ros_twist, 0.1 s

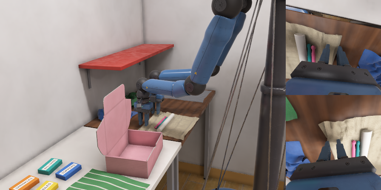R 522 -89 32, 3 0 -100, -100 -1 -3, 23. L 520 90 32, 3 0 -100, 100 0 3, 26. Base. Camera -91 1332 642, 42 -86 -31, -90 -42 -5

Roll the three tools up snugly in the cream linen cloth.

right_twist: {linear: {x: -0.001, y: 0.000, z: -0.034}, angular: {x: 0.00, y: 0.00, z: 0.00}}
right_gripper: {position: 0.026}
left_twist: {linear: {x: -0.004, y: 0.000, z: -0.034}, angular: {x: 0.00, y: 0.00, z: 0.00}}
left_gripper: {position: 0.026}
cmd_vel: {linear: {x: 0.000, y: 0.000}, angular: {z: 0.00}}
